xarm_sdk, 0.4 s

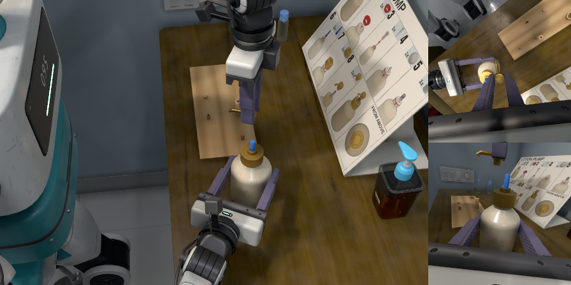R 455 85 71, 45 87 -17, 89 -46 0, 79. L 451 121 204, 2 -2 -100, 44 90 -1, 24. Base. Camera 326 -552 926, 5 64 -76, 99 -11 -2
right.set_servo_cartesian([454.8, 85.4, 70.6, -178.5, -80.2, 61.0])
right.set_gripper_position(525)
left.set_servo_cartesian([451.0, 120.9, 204.0, -179.6, 1.3, 154.1])
left.set_gripper_position(156)
base.move(0.0, 0.0, 0.0)

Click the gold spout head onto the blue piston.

right.set_servo_cartesian([455.0, 85.5, 70.7, -178.5, -80.0, 61.0])
right.set_gripper_position(485)
left.set_servo_cartesian([449.4, 78.6, 204.0, -180.1, 0.2, 178.6])
left.set_gripper_position(116)
